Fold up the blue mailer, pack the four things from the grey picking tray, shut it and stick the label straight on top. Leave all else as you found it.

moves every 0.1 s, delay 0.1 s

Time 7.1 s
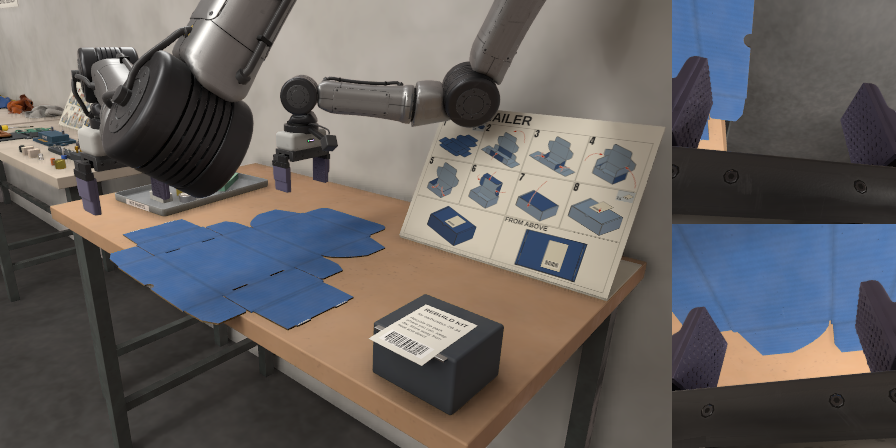C520 R482574513500600500430500428094e564527506 L423559435500600500430500428094e465519365

hold
B501500502
B503500507
B506500514
B509500521
B512500528
B515500535
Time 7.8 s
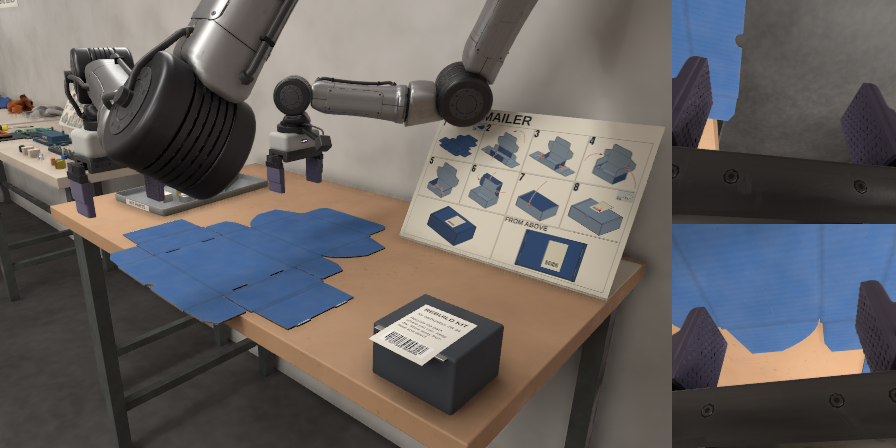C520 R478574512500600500433500426094e559527508 L421559431500600500433500426094e466519363

B518499542
B521498548
B525497553
B528496559
B531494565
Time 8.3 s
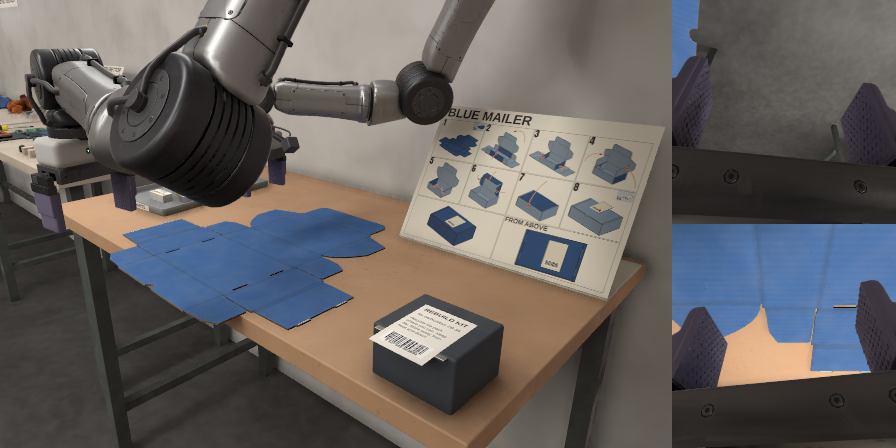C520 R459574505500600500445500416094e540527515 L416559417500600500445500416094e470519357

B534492569
B537489573
B539487576
B540484580
B541480583
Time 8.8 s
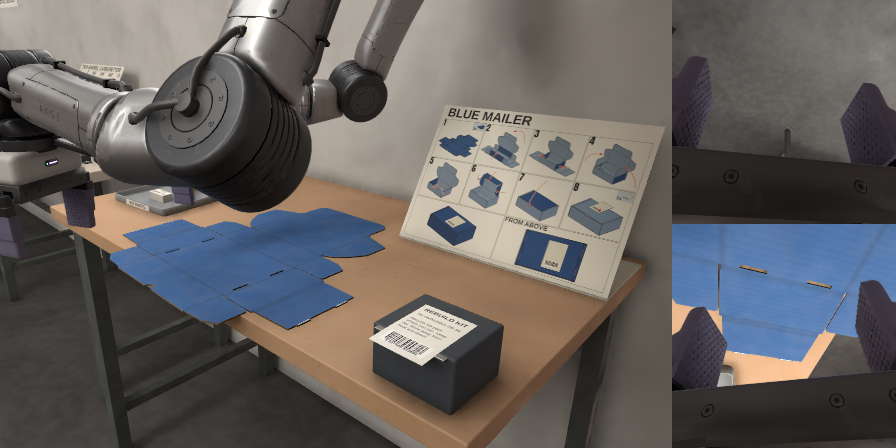C520 R434574495500600500466500406094e507527523 L412559399500600500466500406094e480519353

B541477585
B541474585
B540471587
B538468587
B536466587
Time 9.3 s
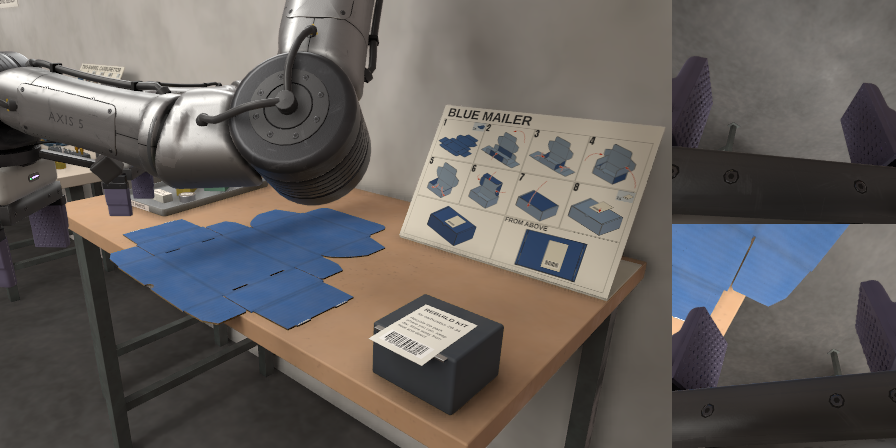C520 R405574477500600500499500400094e468527529 L416559379500600500499500400094e495519358

B533464586
B530463585
B527463582
B523463580
B519464577
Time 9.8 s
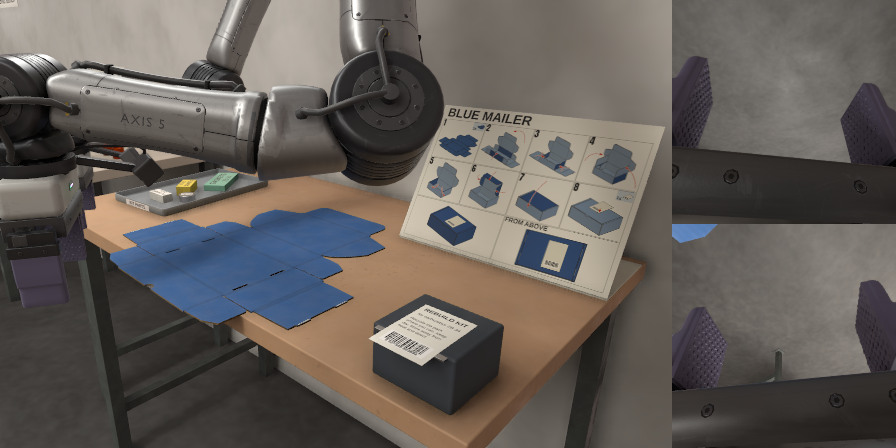C520 R390574461500600500527500404094e433527528 L428559371500600500527500404094e511519374

B516466573
B513468568
B510470563
B508473558
B506476553
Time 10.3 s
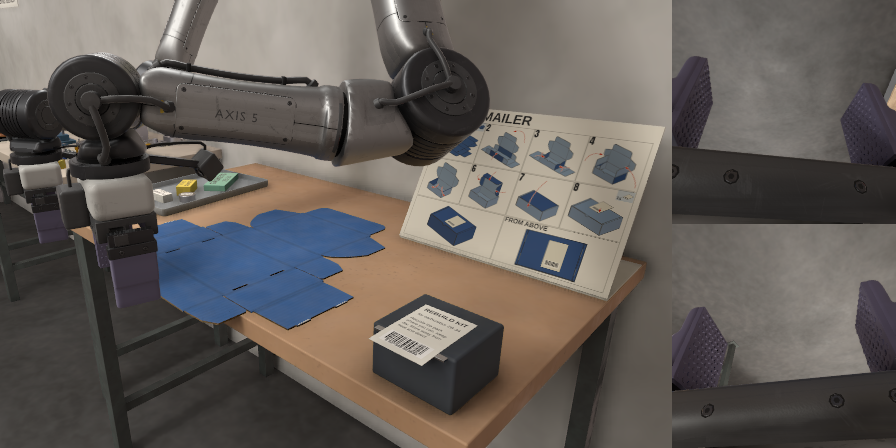C520 R386574446500600500554500416094e410527524 L448559370500600500554500416094e526519395

B504479547
B503482541
B502485534
B501488527
B501492520
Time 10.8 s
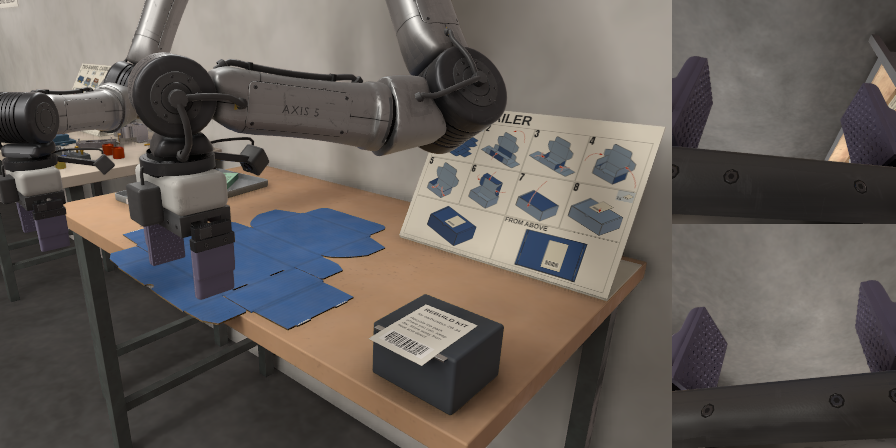C520 R388574438500600500567500426094e399527519 L462559374500600500567500426094e535519411

B501495514
hold
hold
hold
hold
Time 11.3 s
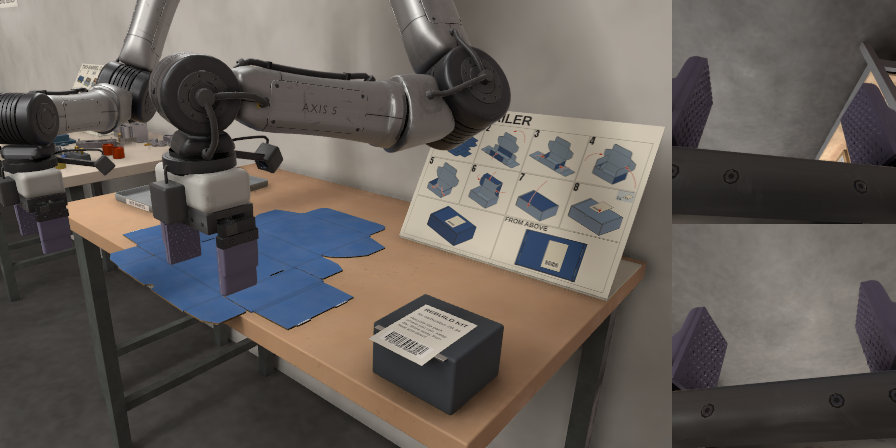C520 R389574436500600500570500429094e397527517 L466559375500600500570500429094e537519416

hold
hold
R501501505500492500496 L499502505500508500496
R501502509500484501493 L498504509499516500493
R501503513500481501500 L499506512499519500500
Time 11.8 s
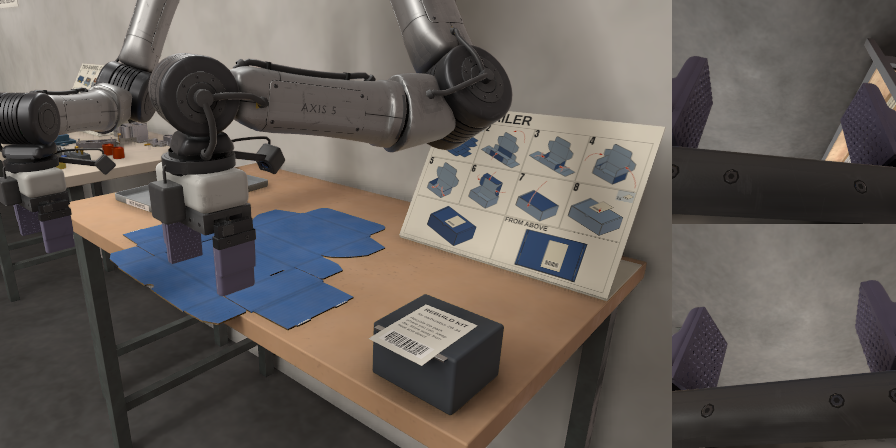C520 R389574437500600500575500434094e397527518 L466560376500600500565500424094e537519415

R502502512500481501490 L499506512499519500492
R502502511500480501500 L498505511499519500500
R501502511500480501492 L498505511498519500497
R501502512500481501500 L498505511498520500500
R501502512500481501497 L498505512499520500496
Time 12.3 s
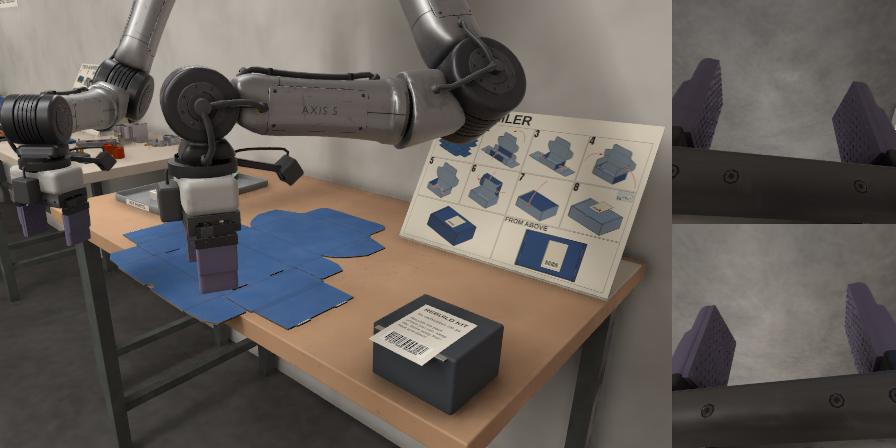C520 R390576443498600499594502465080e391527525 L465563382500600497534497406080e541517414

R502502511500481501500 L498505511499519500500
R501502511500481502496 L498505511499519500497
R501503512500481502500 L498506511499519500500
R501503512500481501497 L498506511499519500497
R501502512500481501500 L498505511499519500500
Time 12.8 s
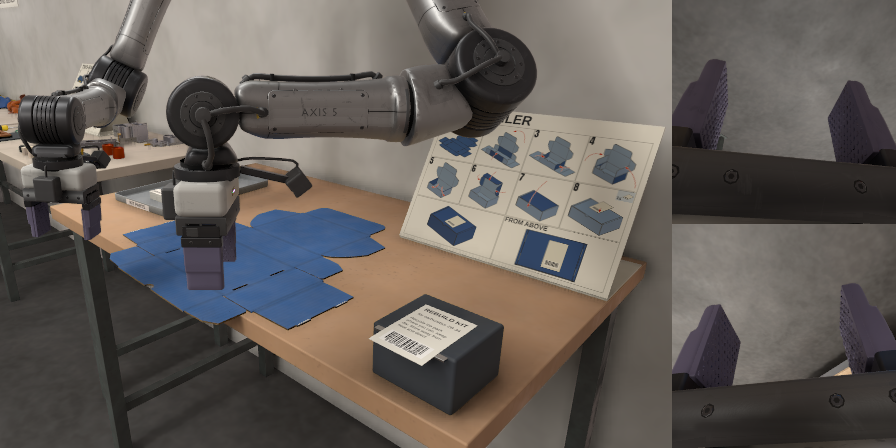C520 R391577449495600498600505496073e386526531 L464565388499600495503495400073e543514412

R502501511500481501497 L498505512499519500496
R502502511500480501500 L498505512499519500500
R501503511500480501496 L498505511499519500497
R501503511500481501500 L498505511499519500500
R502502512501481501497 L498506511499519500496
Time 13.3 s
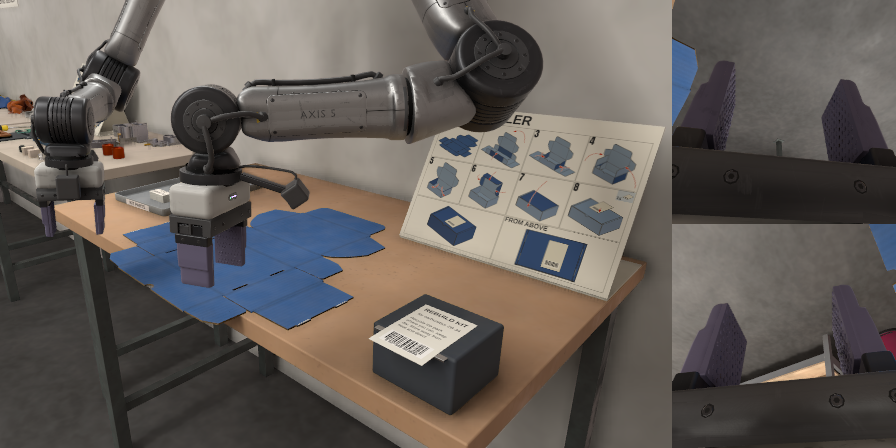C520 R391578455494600496593507535063e380523537 L463568394497600494465493407063e544512410

R502502512500481501500 L498506512499519500500
R501502511500481501496 L498505512499519500497
R501502511500481501500 L498505512499519500500
R502502511500481501500 L498505511499520500500
R502502512500481501500 L498505511500520500500
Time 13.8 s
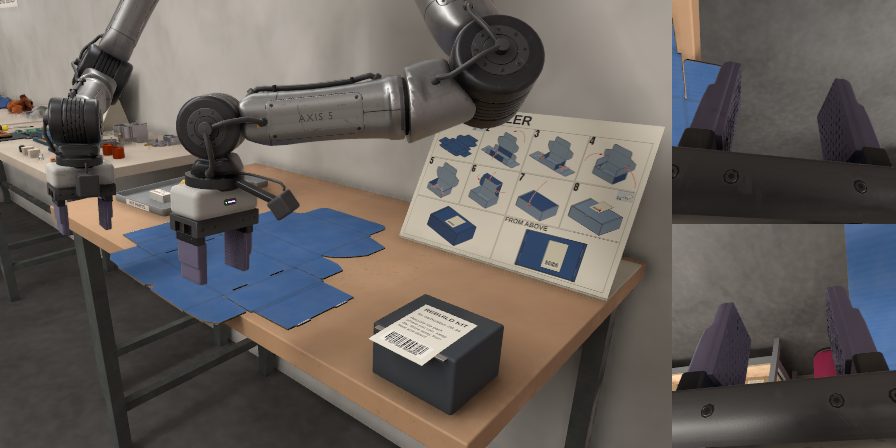C520 R392579461494600494575509565056e375520542 L462571400495600493434492425056e545511408

R502503512500481500500 L498506512500519501500
R501502512500481500500 L498506512500519500500
R502502511500481500500 L498505512500519500500
R502502511500480500500 L498505511500519500500
R502502511500480500500 L498505512500519500500e498501500
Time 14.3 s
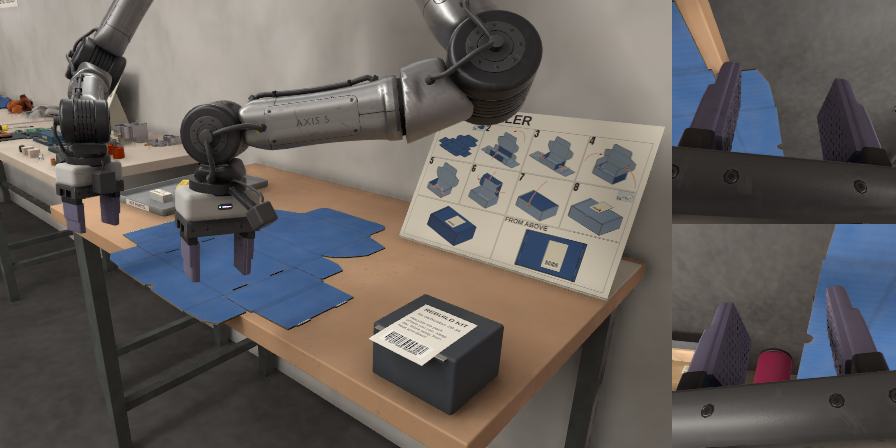C520 R393580468495600492548509587056e370517547 L460574407492600496412491453056e544510406

R501503512500481500500 L498505512500519500500
R502503512500481500500 L498506513500519500500
R502502512500481500500 L498505511500519500500
R502501511500481500500 L498505511500519500500
R502502512501481500500 L498506512501519500500
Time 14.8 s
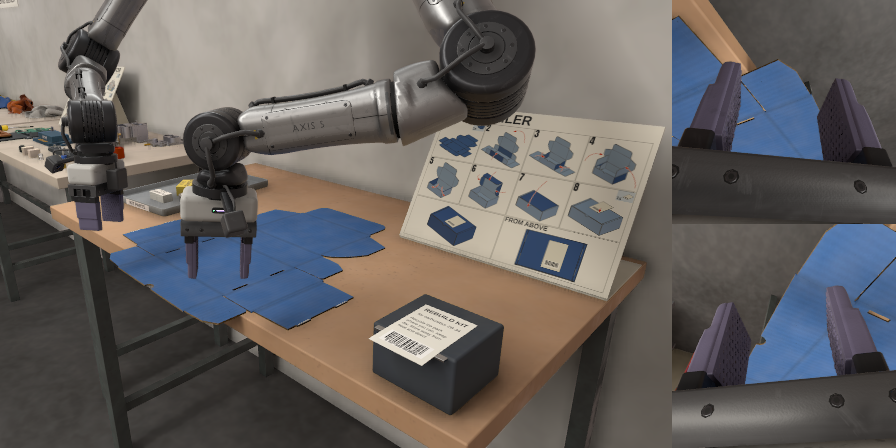C520 R394581474498600491514509599056e365513550 L459577413491600498401491486056e542510405

R502502512501481500500 L498506512501519500500
R502502511500481500500 L498505512500519500500
R502502511500481499500 L498505512500519500500
R502503512500480499500 L498505512500519500500
R501502512500480500500 L499505512500519500500
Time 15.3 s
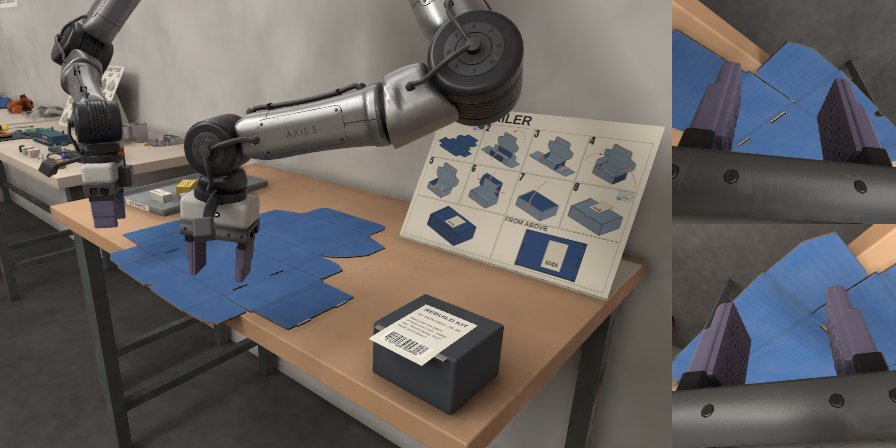C520 R395583480502600492479509597056e361509553 L458580419492600502403491521056e539510403

R502502512500481500500 L498505512500520500500
R502503511500481500500 L498505511500520500500
R501503510500481500500 L498506510500519500500
R501504509500481500500 L499506509500519500500
R502504508500481500500 L499507509500519500500
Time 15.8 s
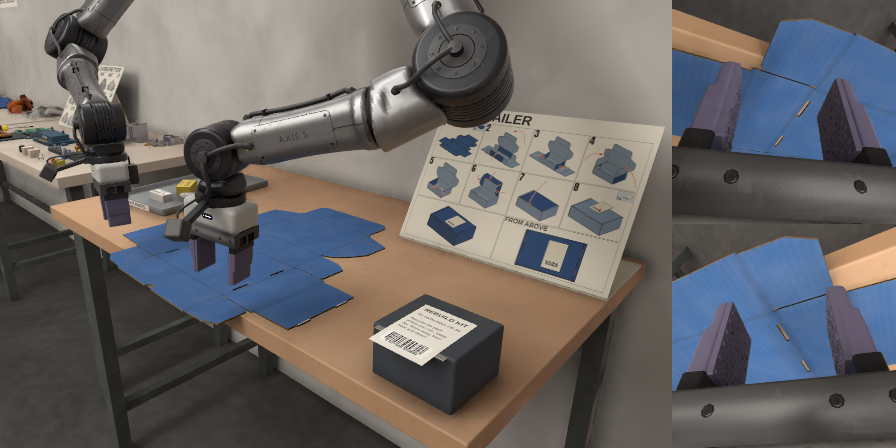C520 R396584486505600493446509584056e358505554 L457583425493600504416491554056e536510402

R502508507500482500500 L499510508500518500500
R501523508500488500500 L499525508500511500500
R501537509500495500500 L500538508500504500500
R502528507 L501530506
R501510502 L500511502
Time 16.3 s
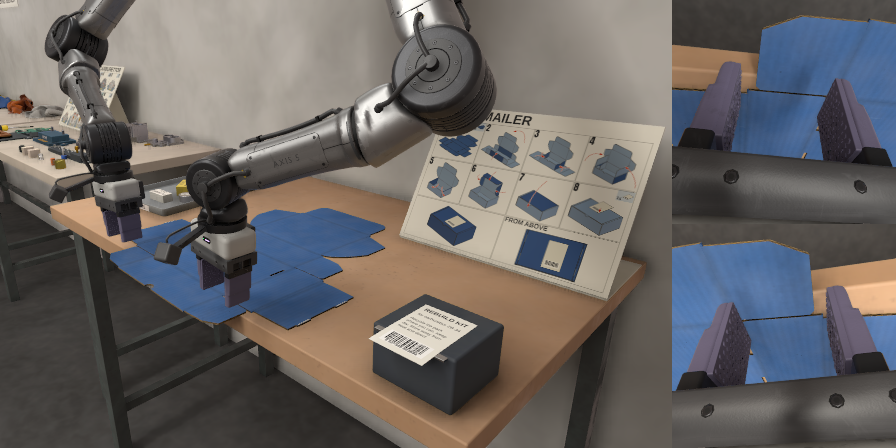C520 R397595490506600494429509570056e358506553 L457595429494600506429492570056e531513404

L499500498500500500500
L499499499
hold
hold
R500500500
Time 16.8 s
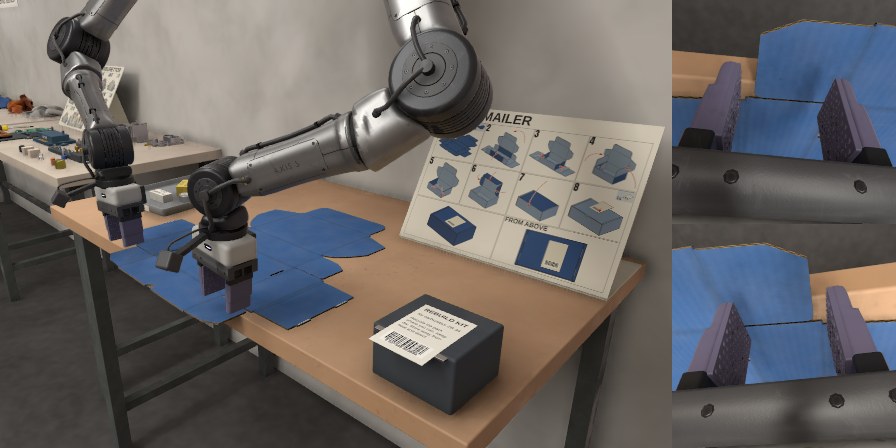C520 R397596490506600494430509571056e359507553 L457596429494600506430492570056e530514404

R501506501 L501505501
R502515502 L502515502
R502519502 L502519503e499507510
R501514501 L501514501
R499507500 L501507500
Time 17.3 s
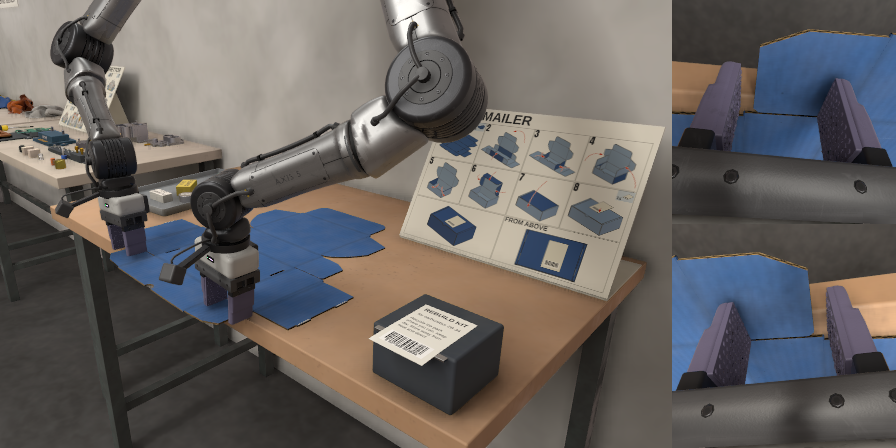C520 R397602491506600494430509571056e361509552 L458602430494600506429492570056e529516407

L500505499
R499505500
hold
hold
R505503495 L495503505
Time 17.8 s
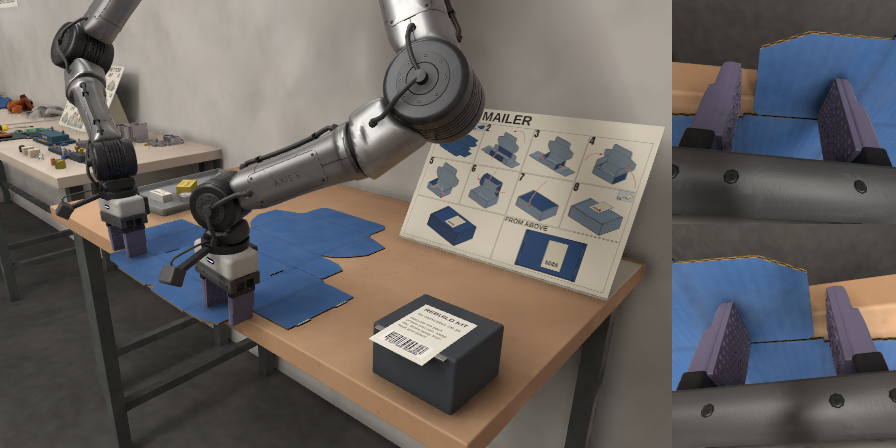C520 R397602491505600495430507571055e361509552 L458602430495600506429493570056e529517407

R509501490 L490501509
R510501489 L489500510
R507499493 L494499505
R506492494499499499500 L495491504501500502500
R507482493 L494482506500500501500
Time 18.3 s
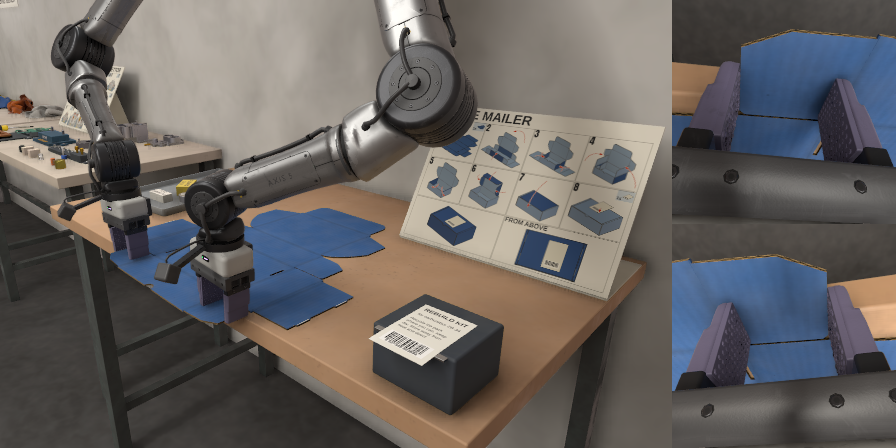C520 R399602489504600496430506571057e362510550 L456602432496600505429494571057e527518408

R509476491500500500500 L491477509500500501500
R510477490499500499500 L489477510
R507483493496500496500 L493482507504500505500
R501492499492500492500 L499492501508500508500
R494510507489499489500 L507511493511500511500
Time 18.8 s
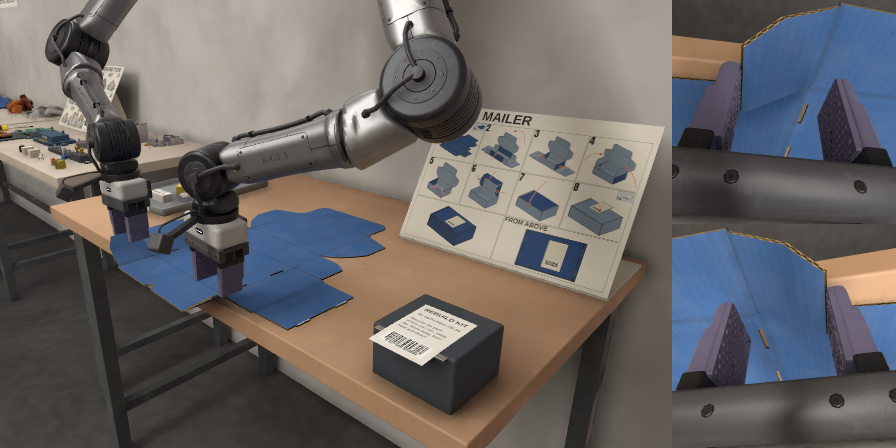C520 R401592487506600494430508571056e360508550 L454591434494600506430491570057e528516406

R489524512488500488500 L511525489512500512500
R491521509488500488500 L509521491511500511500
R498509502489500490500 L503509498510500511500
R503500495490500492500 L496500503509500509500
R508496493492500492500 L493495507508500508500
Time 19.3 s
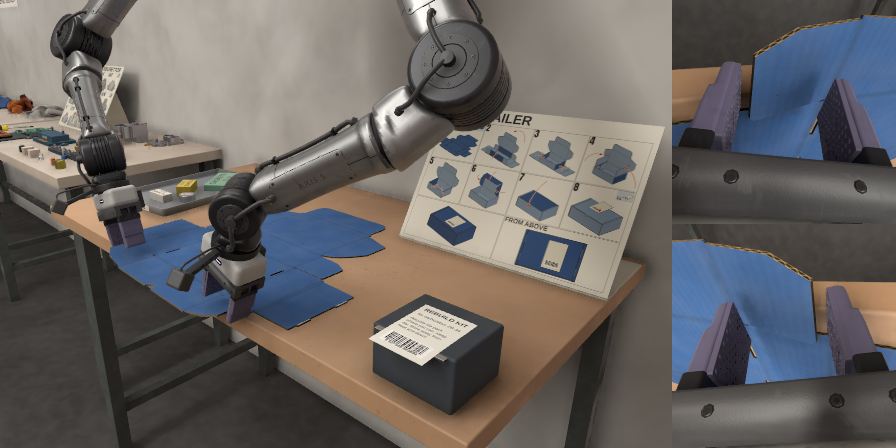C520 R398599489525594475434535566056e358505559 L457599431475593525434464566056e535512404

R509485491493500492500 L490485509507500508500
R510475489492500492497 L489475511507500508496
R515471484 L484471516505500505500
R520474480498500498488 L481474520503500502488
R525483475 L476484524
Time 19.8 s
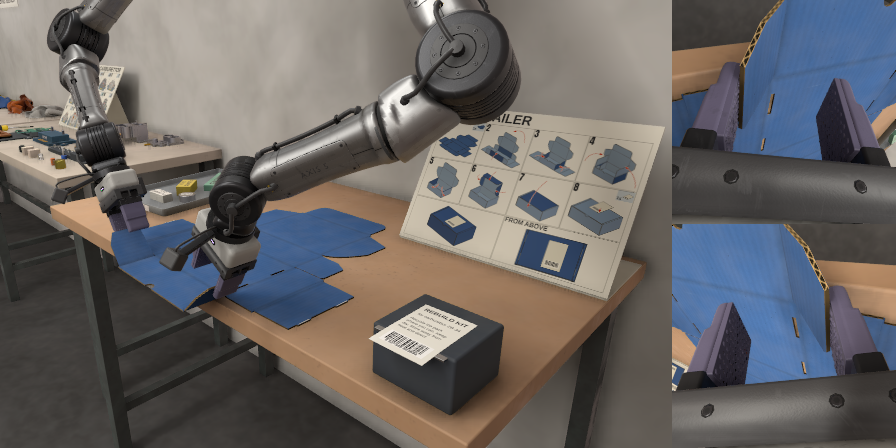C520 R403590485535587465439550561056e356502560 L452590436465587535439451562055e537510402

R527495474500500500482 L474495526500500500492e482519515
R526508475 L474508526e479522520
R523519477500500500497 L477519524
R518526481 L482526519
R513528486 L487527514
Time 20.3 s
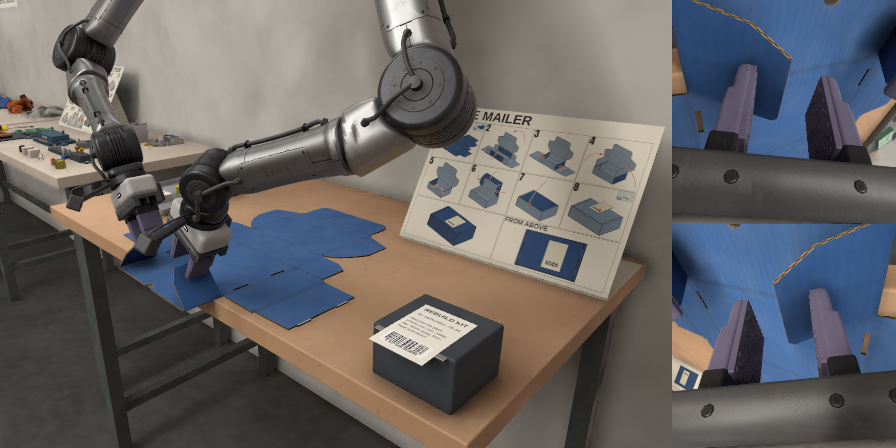C520 R417591471535587465439550561036e363511550 L438591449465587535439450561038e527518409

R507518493 L493518507
R503507498 L497507502
hold
hold
R494486506505500505505 L506487494495500495503
R487473514511500510508 L513473486489500490506
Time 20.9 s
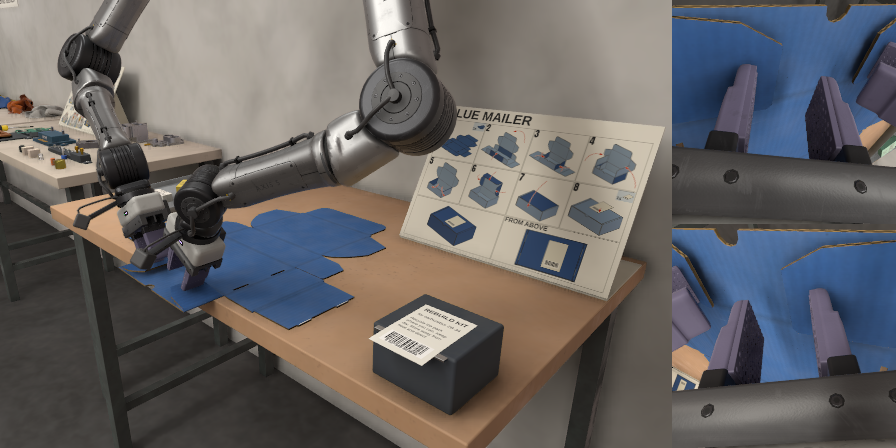C520 R419597468535587465439549562036e367515545 L435597452465587535438450561038e522522413

R479474520513500513500 L519474479486500487500
R479485524513500514518 L524485478486500486518
R488499535513500513500 L535499488487500487500
R501509544512500512500 L545509501488500488500
R518513548509500508500 L548513518492500491500e524503514
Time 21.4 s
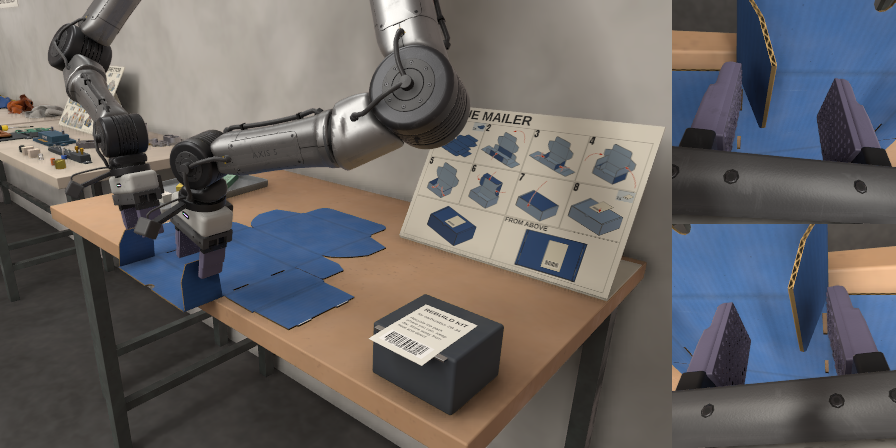C520 R411588479514598485431521569056e362510549 L446588444485598514431479569056e526518408

R529512546505500505500 L546513528495500495500
R529511546 L546511529
R527510548 L548510526
R524509549 L549509524
R524509550 L550509523
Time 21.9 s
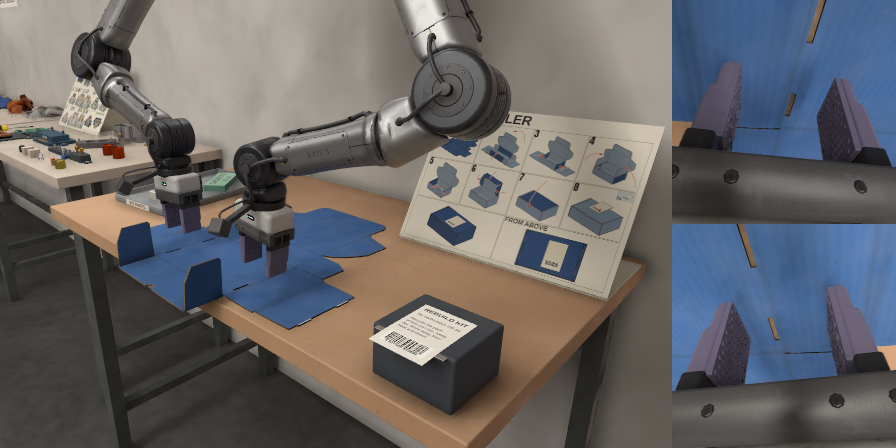C520 R423594504506600493429509570056e368514561 L471594456494600506430491570056e540518415

R524509550 L551508524
R523508546 L547508522
R514505529 L530505514
R505502510
R498500499 L498500498
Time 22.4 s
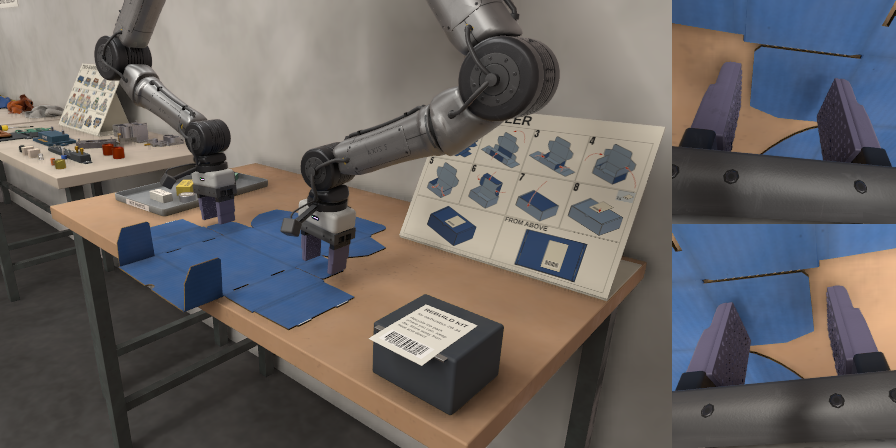C520 R435598528506600493430509570056e374513575 L495598467494600506430491570056e554513420

hold
R501501501 L500501501
R502507498 L499507501
R503513495 L497513500
R506511492 L495511504
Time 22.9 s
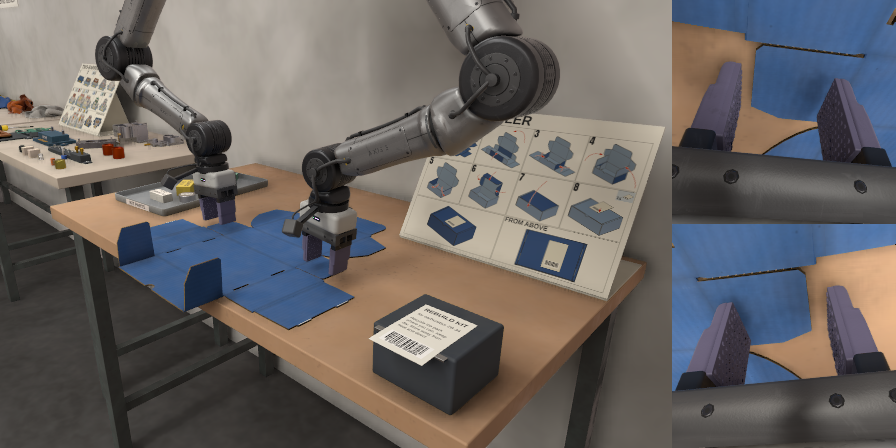C520 R434599528506600493430509570056e375514575 L494599467494600506430491570056e554514421

R509504492 L492504508
R508502492 L492502509
R504500496 L496500505
R505492495500500499500 L495492506501500501500
R506483494500500499500 L494483507500500501500
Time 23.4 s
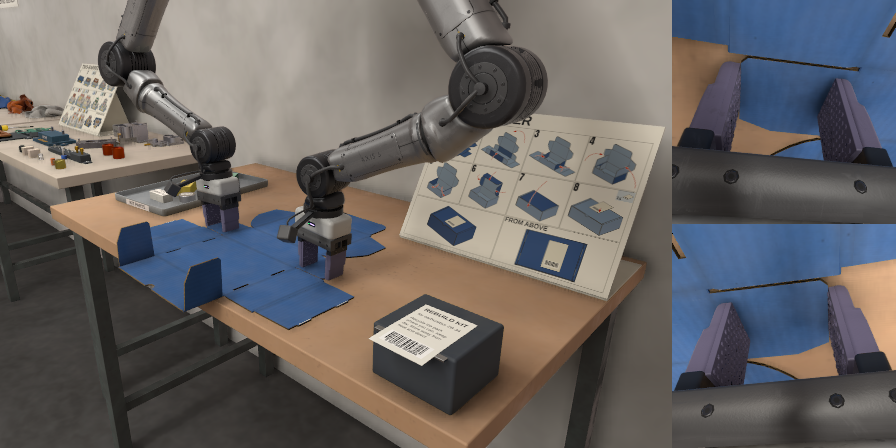C520 R436602525505600495429507570057e377517572 L493602468495600505430493571057e552516423

R509477491500500500500 L491477509500500500500
R511477489 L489477511
R507482493495500495500 L493482507505500505500
R501492499491500491500 L499492501509500509500
R493511506489500489500 L507511493511500511500
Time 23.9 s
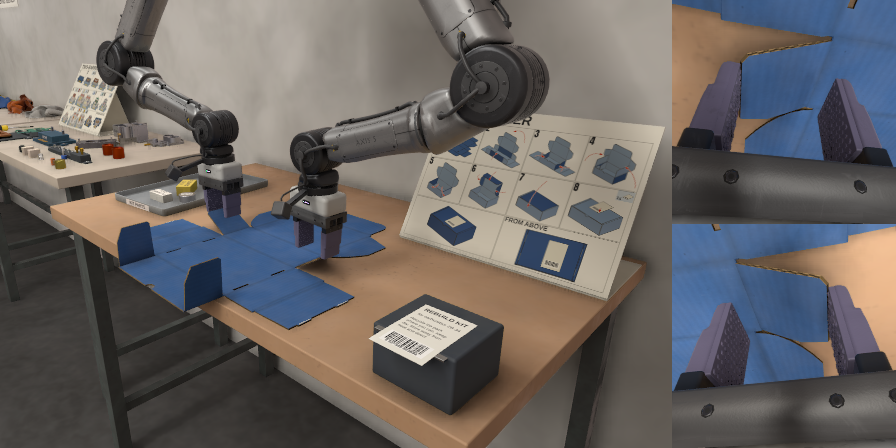C520 R438592524504600496429506571057e376516572 L491592470496600504430494571056e553515422

R489524511488500488500 L511524489512500512500
R491521509488500489500 L509520491511500511500
R498508503489500490500 L502508498511500510500
R504500496491500491500 L496500504509500509500
R507495492493500492500 L492495507508500508500
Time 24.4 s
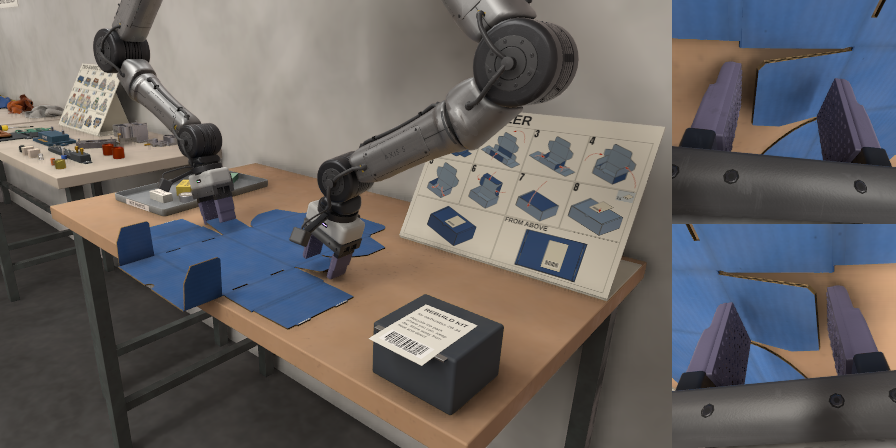C520 R435599527522595478433531567056e372509580 L494599467478595522433469567056e557508415

R509485490493500492500 L492485509508500508500
R510475489492500492496 L489475510508500508497
R515472484494500495500 L484472516505500505500
R519474480498500498488 L480475520502500502488
R525483475 L476483525e494516516
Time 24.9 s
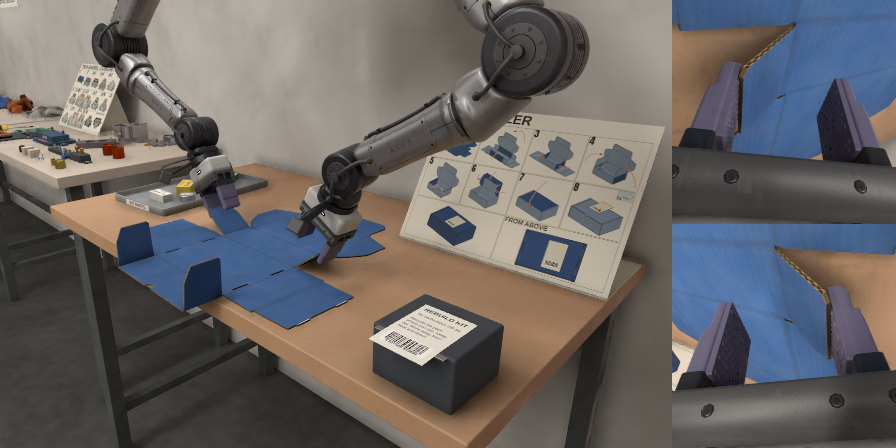C520 R440590522535587465439550561057e371507582 L489590472465587535439451562056e559506413

R527495473500500500481 L474495526500500500482
R526508475 L474508527
R523518477500500500495 L476518523
R518526481 L481526519
R514528486 L487528513
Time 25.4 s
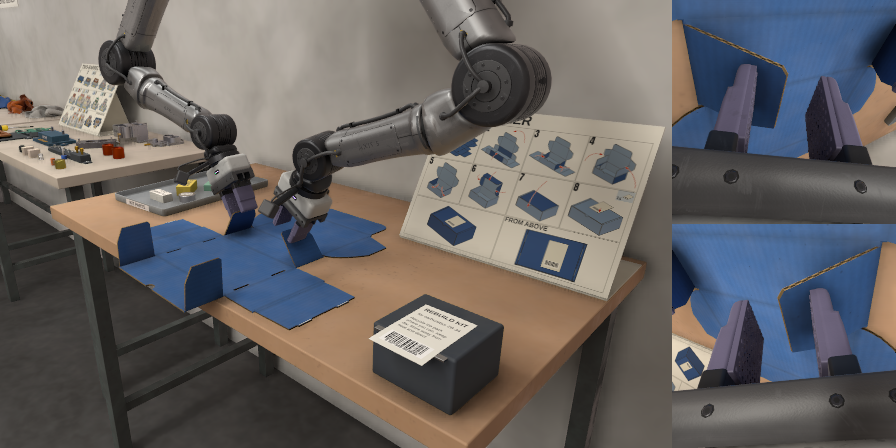C520 R452588510535587465439550561036e378517572 L477588484465587535439450561038e551517423

R508519493 L493519508
L498506503500500500497
hold
R501502499 L499502501
hold
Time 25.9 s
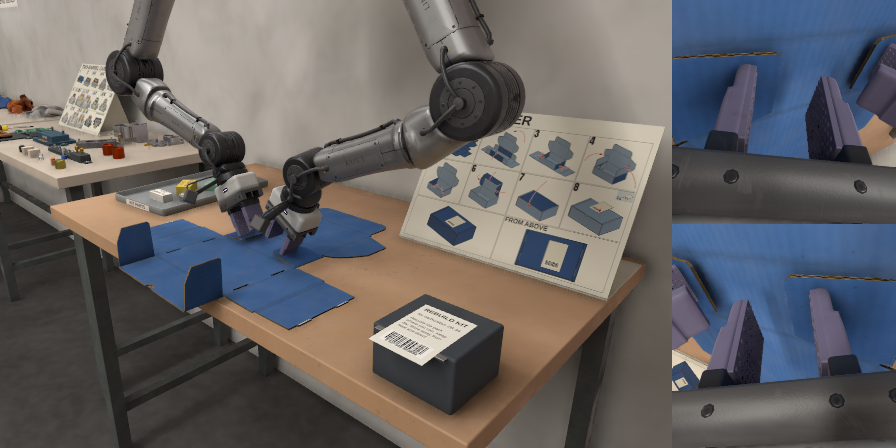C520 R457597505535587465439549562036e383521568 L473597489465587535438451562038e547521427

hold
hold
hold
R495487506504500504504 L504487496496500496505
R488474512509500509507 L511474489491500491508
R482474518512500512500 L518474482488500488500
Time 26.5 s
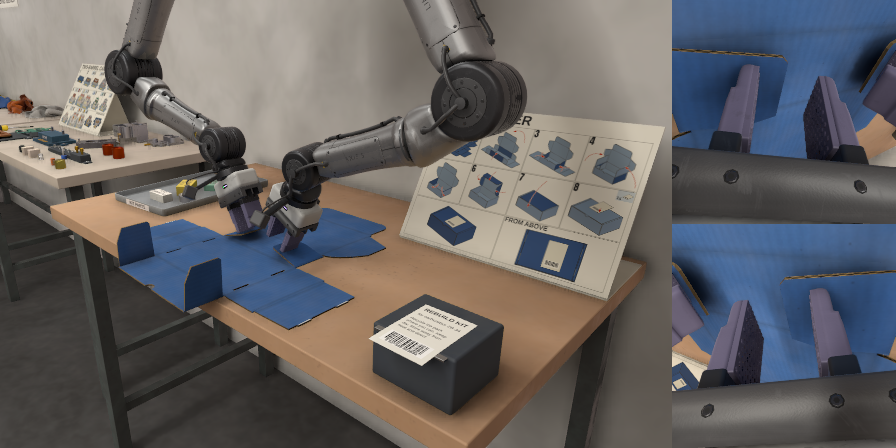C520 R455593507531590469437544564036e382521568 L474593487469590531437456564035e547521427

R481484522513500513517 L522484480487500488520
R485497531513500513500 L531496485487500488500
R494506538512500512504 L538506495488500488509
R510513541509500509500 L542513510491500491500
R523515540505500505500 L540516521495500494500
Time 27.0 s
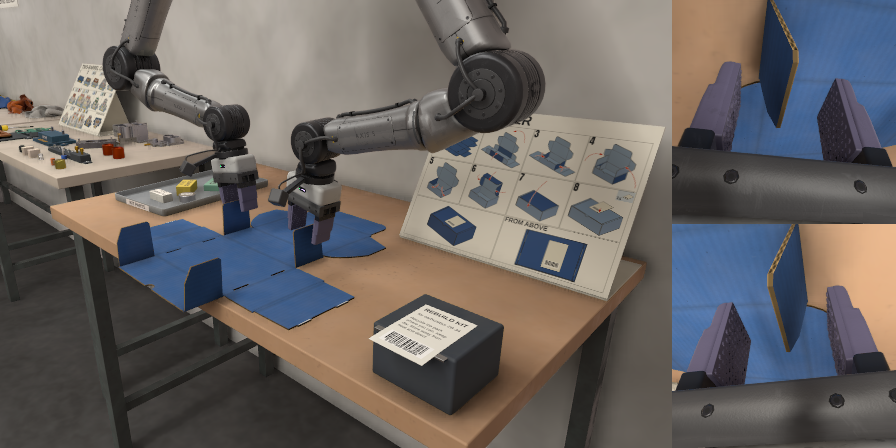C520 R449590522510599490430514570056e380519571 L489590481490599510430486570056e552517426

R527515541503500502500 L541515525497500497500
R523514543502500501500 L543514523
R517513546501500501500 L546513517
R512511544 L545511512
R507507529 L529506506
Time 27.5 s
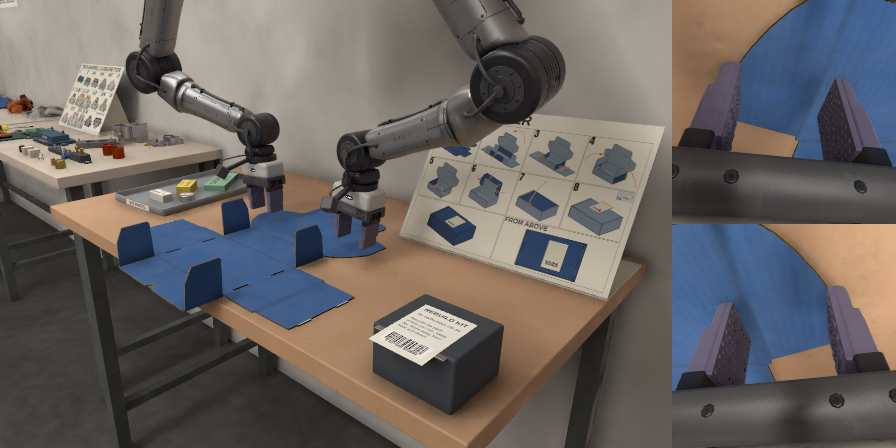C520 R459597542506600494430509571056e390520581 L509597492493600506430491571056e562515434

L510502502
hold
hold
hold
hold
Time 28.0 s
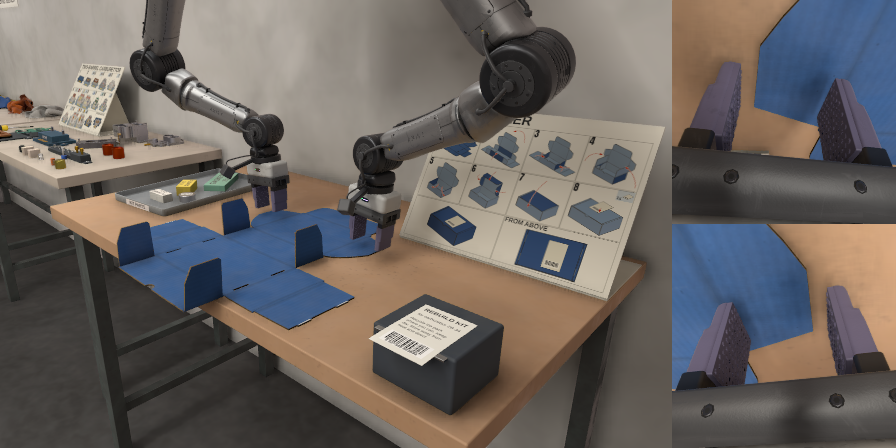C520 R461598549506600494430509571056e391519585 L517598493493600506430491571056e565512435

R501507499 L498507500
R503513498 L497514502
R507511494 L494511506
R509504492 L492504509
R508502492 L493502508500500500500
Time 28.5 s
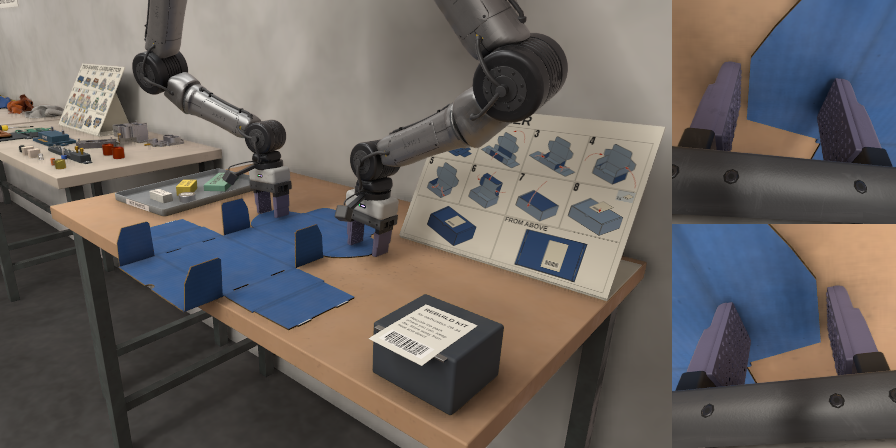C520 R463602548505600495430508571057e393520583 L515602494494600506430492571057e563514437

R505500495 L496500505
R505493495499500499500 L495493505501499501500
R506485494500500499500 L494484506500499500500
R508479492500500500500 L492479509500500500500e504498506
R509478491 L490479510
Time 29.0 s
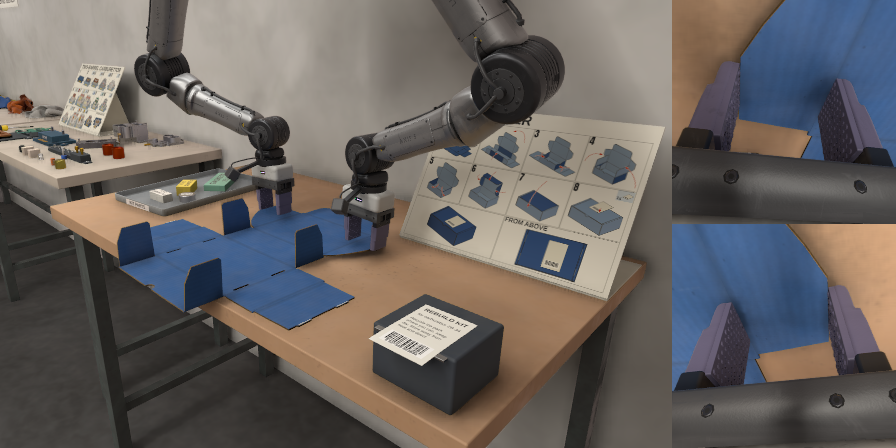C520 R464598547503600497429505571057e394521582 L514598495497600503430496571058e563515438

R506483494496500496500 L494483507505500504500
R500492499492500492500 L499491501508500508500
R493509506489500489500 L506509494511500511500
R489521512488500488500 L511522489512500512500
R492518509488500489500 L508518492512500511500
